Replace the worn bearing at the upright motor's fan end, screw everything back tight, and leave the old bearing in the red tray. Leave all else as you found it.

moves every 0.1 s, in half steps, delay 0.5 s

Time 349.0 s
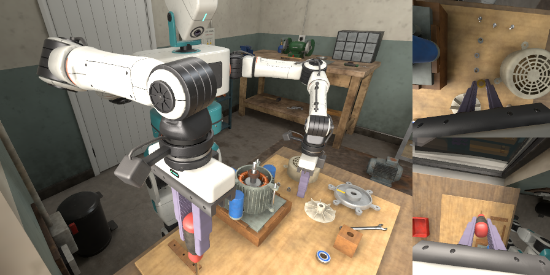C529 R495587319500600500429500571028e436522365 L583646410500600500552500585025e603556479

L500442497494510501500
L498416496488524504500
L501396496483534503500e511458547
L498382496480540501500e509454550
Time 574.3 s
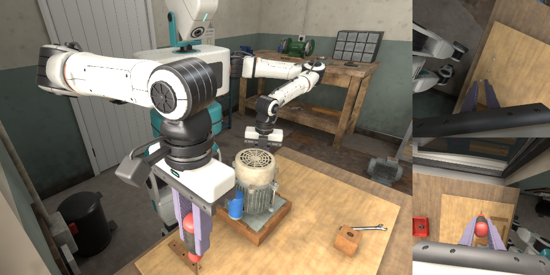C529 R495587319500600500429500571028e435524364 L550639435500600501597500475019e605558485

L500512500
L500522500
L500524500
L499518502
L500510500
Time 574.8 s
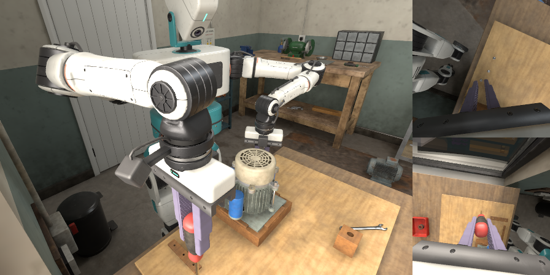C529 R495587319500600500429500571028e435524364 L550639435500600501597500475019e605558485

hold
hold
L500500500500500500481
hold
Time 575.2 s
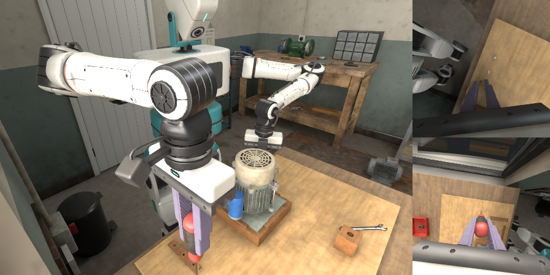C529 R495587319500600500429500571028e435524364 L550643435500600501597500475019e604561485

hold
hold
hold
hold
hold
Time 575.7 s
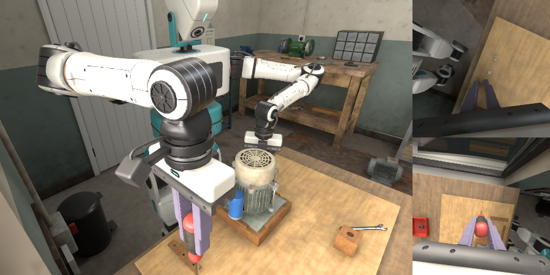C529 R495587319500600500429500570028e435524364 L550644435500600501597500475019e604561485

hold
L500484500
L500466500e503476502
L500438500
L499410502
L500390500
L502380501
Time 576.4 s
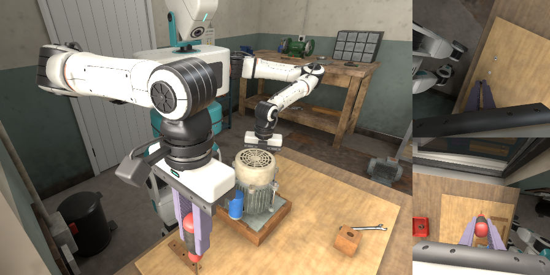C529 R495587319500600500429500571028e435524364 L550644435500600501597500475008e604560485

L502374501e495434507
L500374497e492434501
L493380485e486438488
L489392467
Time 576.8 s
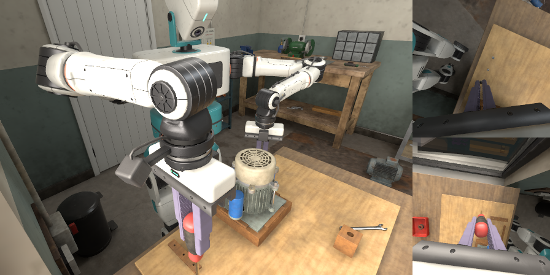C529 R495587319500600500429500570028e435524364 L550627435500600500597500475008e605551486

L480424434
L470456405
L463482386
L462496380
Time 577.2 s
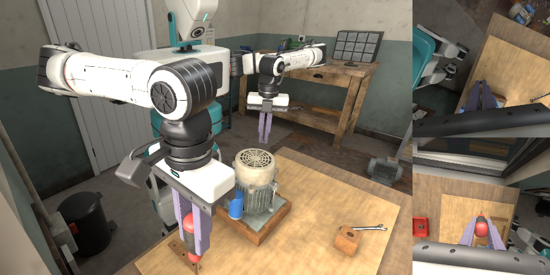C529 R495587319500600500429500571028e435524364 L550600435500600500597500475008e603537487

L461502379
L462502377e427496413
L463502376496500499500e419496420
L464504379e411502425
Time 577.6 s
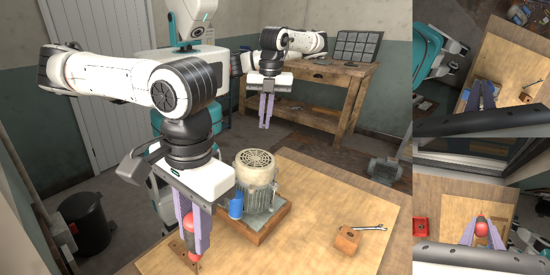C529 R495587319500600500429500571028e435524364 L545585419500600502597500475008e594530469

L466516392e413512433
L472532411e425520450
L486560451
L498580489
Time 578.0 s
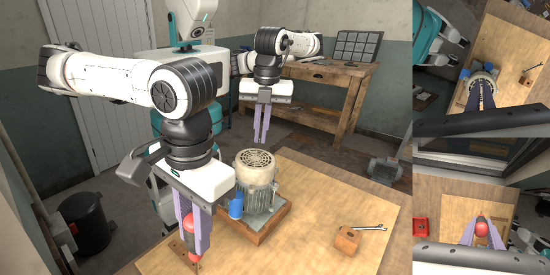C529 R495587319500600500429500571028e435524364 L536585392500600502597501475008e577529449

L505570506
L505546506
L500526503
L499516502
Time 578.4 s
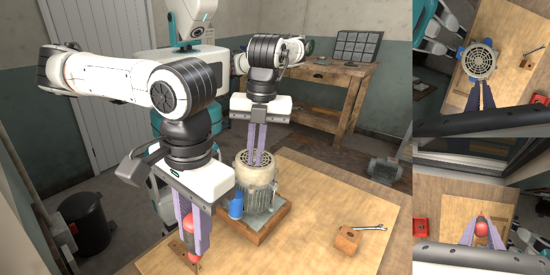C529 R495587319500600500429500570028e435524364 L529589372500600501597500475008e562534437

L502512501
L503510500
L500506500
hold
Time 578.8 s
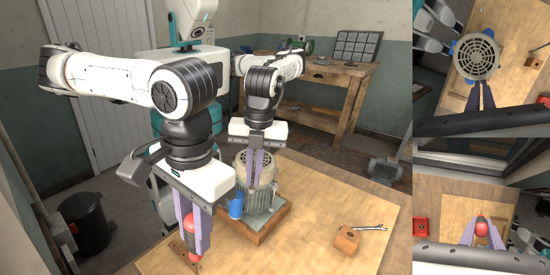C529 R495587319500600500429500570028e435524364 L530602372500600500597500475008e566540438

hold
hold
L500502500
hold
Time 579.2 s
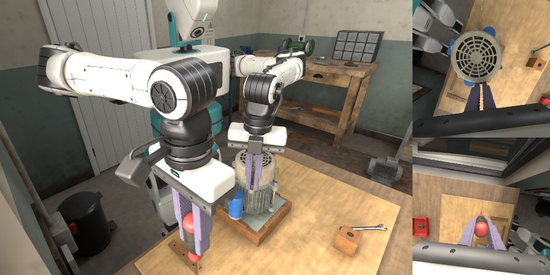C529 R495587319500600500429500571028e435524364 L530605372500600500597500475008e566541438

L500504500
L500504500500500500510
hold
hold
hold
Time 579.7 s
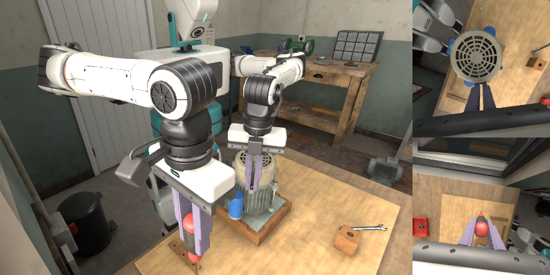C529 R495587319500600500429500571028e435524364 L529605372500600500597500475008e566541438

hold
hold
L500498500
L500486500
L500470497500498500500
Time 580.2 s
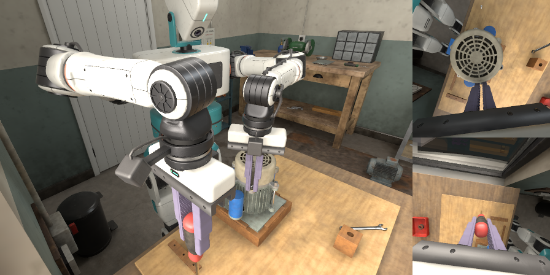C529 R495587319500600500429500570028e435524364 L529606372500600500597500475018e566541438

L497448490500492500500e481468496
L496432488500484500500
L504438508500480500500
L517456539500480500500
L532476572500478500500
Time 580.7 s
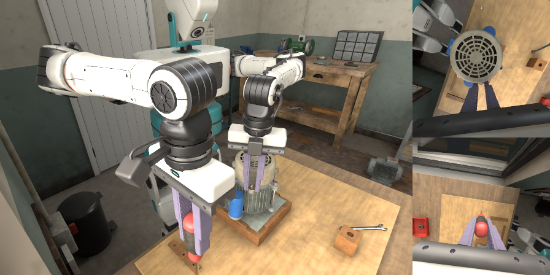C529 R495587319500600500429500571028e435524364 L530604372500600500597500475018e566540438

L541492601500476500500e591484569
L545498613502474501500e591488582
L545500616502474501500e583494586
L544500615502474501500e574496592
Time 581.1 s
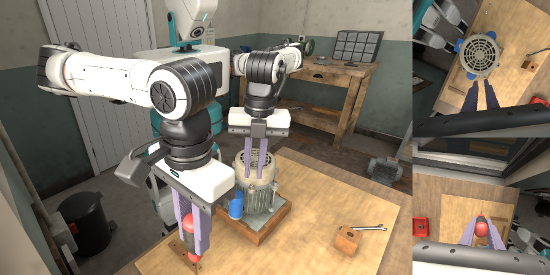C529 R495587319500600500429500571028e435524364 L530591373500600500599500487018e566532440

L545500616502474501500
L546502618503474500500
L545504616503474500500
L545512613504474501500
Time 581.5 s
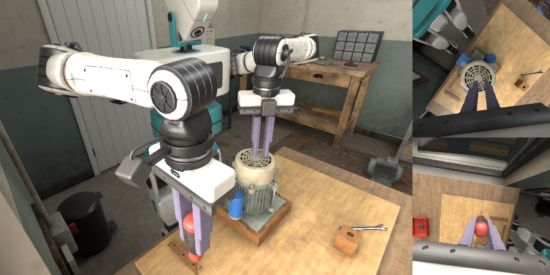C529 R495587319500600500429500570028e435524364 L539589395500600499600500506018e586530457

L542524606503472502500
L531556581502470501500e522528587
L519588553503470500500
L509610526503472500500
